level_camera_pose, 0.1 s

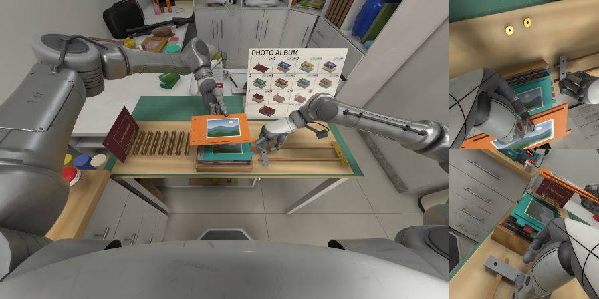R 166 493 341, -13 98 -12, -99 -13 2, 11, tips 16 31 122, 18 70 123, 7 46 80, -11 44 71. L 1 362 399, 43 8 -90, 1 -100 -9, 0, tips 17 -43 134, 18 -58 135, 7 -49 68, -11 -46 60. Base. Head 0 55. Camera 541, 0 82 57, 100 0 0
R541623335487598488401487502011t500500500i500500500m500500500r500500500 L500591350543508410501400491000t500500500i500500500m500500500r500500500 B500500500 E500500

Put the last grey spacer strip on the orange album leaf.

Rt499500500 L504597349539502408496400497000t504472487i506529485
